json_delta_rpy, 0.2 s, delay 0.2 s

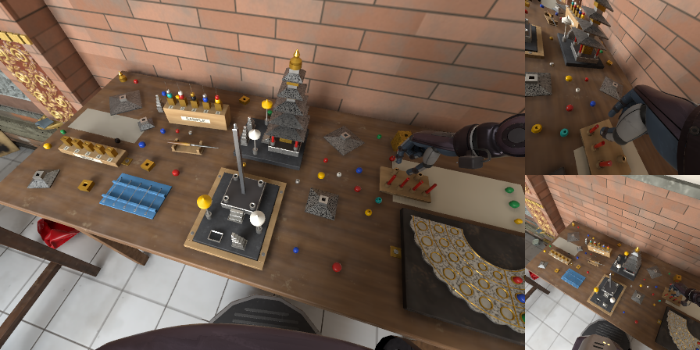R 476 -281 891, -9 15 -99, 87 50 0, 11, tips 12 23 104, 13 56 105, 5 36 62, -8 34 55, -18 33 50. Base. Head 7 56. Camera 121 5 1323, 56 7 -83, 11 -99 0

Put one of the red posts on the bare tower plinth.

{"arm": {"position": {"x": -1.5, "y": 2.2, "z": -15.0}, "grip": 0.14}}
